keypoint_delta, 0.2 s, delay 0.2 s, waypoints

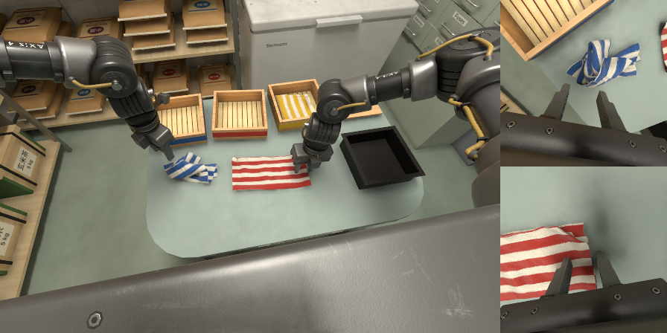R 178 670 370, -3 100 -1, 99 3 14, 39. L -252 562 366, 0 100 0, 82 0 -57, 45. Camera 683, 0 87 49, 100 0 0

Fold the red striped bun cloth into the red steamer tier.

R495502498520501503480500498 L500500500500500500500500501
